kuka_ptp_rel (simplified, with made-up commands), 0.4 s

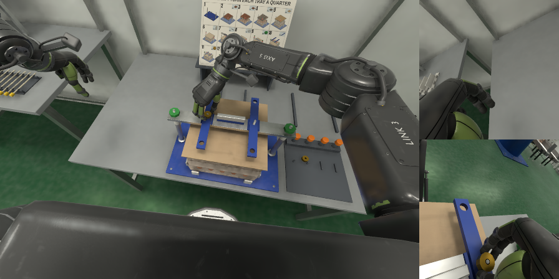R joints 85 8 -96 61 -54 75 95, 466 55 952, 1 1 -100, -65 76 0, 19, tips 15 30 124, 24 65 125, 6 64 125, -10 43 56, -22 42 51. L joints 112 85 -107 114 -115 70 -127, 456 437 1055, 0 0 -100, -94 -34 0, 51, tips 15 -14 124, 24 -80 125, 6 -80 125, -10 -40 66, -21 -39 60. Torso joints 462. Base. Camera 90 10 1414, 50 5 -86, 10 -99 0

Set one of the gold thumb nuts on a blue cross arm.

R: PTP_REL {A1 0.80, A2 4.17, A3 -1.35, A4 7.53, A5 -1.89, A6 -9.57, A7 12.14}
R: GRIP(4.1)
R: SET_thumb({thumb_x 0.0, thumb_y 1.8, thumb_z -1.0})
R: SET_index({index_x -0.6, index_y -1.0, index_z -0.5})
R: SET_middle({middle_x 0.1, middle_y -1.6, middle_z -0.8})
L: PTP_REL {A1 -0.05, A2 0.02, A3 -0.04, A4 -0.20, A5 0.07, A6 -0.17, A7 -0.17}
L: GRIP(51.0)
